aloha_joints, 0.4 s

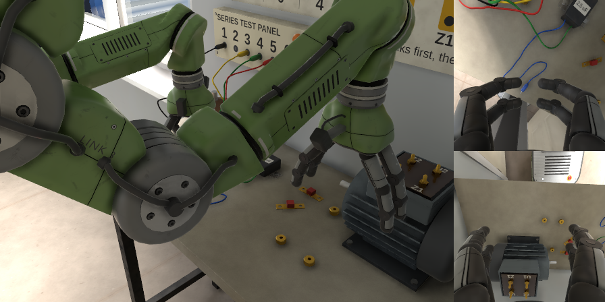R joints 13 -36 66 88 105 165 2, 376 -264 207, 0 0 -100, 0 100 0, 126, tips 18 -74 147, 18 74 147, -18 74 147, -18 -74 147. L joints -17 -40 73 67 139 122 -88, 393 95 126, 2 -2 -100, 44 -90 3, 22, tips 18 19 131, 18 -19 131, -18 -19 131, -18 20 131. Torso joints 804. Base. Camera -78 -494 577, 59 62 -52, 71 -70 -3
[-0.305, -0.699, 1.280, 1.164, 2.423, 2.128, -1.537, 0.18, 0.018, 0.019, 0.131, 0.018, -0.019, 0.131, -0.018, -0.019, 0.131, -0.018, 0.020, 0.131, 0.220, -0.630, 1.153, 1.541, 1.828, 2.880, 0.037, 1.00, 0.018, -0.074, 0.147, 0.018, 0.074, 0.147, -0.018, 0.074, 0.147, -0.018, -0.074, 0.147, 0.804, 0.000, 0.000, 0.000]

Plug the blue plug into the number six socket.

[-0.407, -0.686, 1.140, 1.106, 2.546, 1.870, -1.885, 0.18, 0.018, 0.020, 0.131, 0.018, -0.020, 0.131, -0.018, -0.019, 0.131, -0.018, 0.020, 0.131, 0.220, -0.630, 1.152, 1.542, 1.828, 2.880, 0.037, 1.00, 0.018, -0.074, 0.147, 0.018, 0.074, 0.147, -0.018, 0.074, 0.147, -0.018, -0.074, 0.147, 0.804, 0.000, 0.000, 0.000]
